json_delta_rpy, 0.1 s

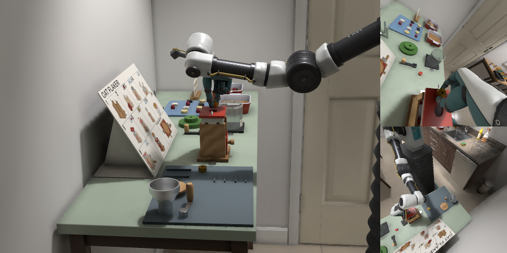R 475 -541 171, 0 0 -100, -64 -77 0, 10, tips 16 30 124, 16 64 126, 6 45 63, -10 43 56, -22 42 51. Base. Camera 728 986 609, -10 -94 -32, -99 12 -4

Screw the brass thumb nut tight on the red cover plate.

{"arm": {"position": {"x": -0.2, "y": -1.1, "z": 0.0}, "rotation": {"roll": 0.0, "pitch": 0.1, "yaw": 3.5}, "grip": 0.12, "thumb": {"thumb_x": 0.1, "thumb_y": -2.9, "thumb_z": -0.1}, "index": {"index_x": 0.1, "index_y": 3.2, "index_z": 0.1}}}
